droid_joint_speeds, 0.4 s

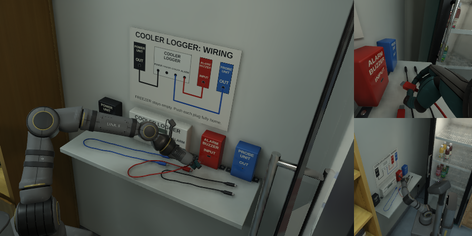R joints -30 42 -86 106 14 28 91, 409 -381 54, 52 -38 -76, -58 -81 0, 6, tips 15 26 90, 15 51 92, 5 38 53. Torso joints 447. Base. Camera -459 -454 746, 85 15 -51, 21 -97 7

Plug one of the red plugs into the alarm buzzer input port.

[0.83, -0.64, 0.89, -0.03, -0.06, -0.43, -0.85, 1.00, 0.000, 0.000, 0.000, 0.000, 0.000, 0.000, 0.000, 0.000, 0.000, 0.000, 0.000, 0.000, 0.000]
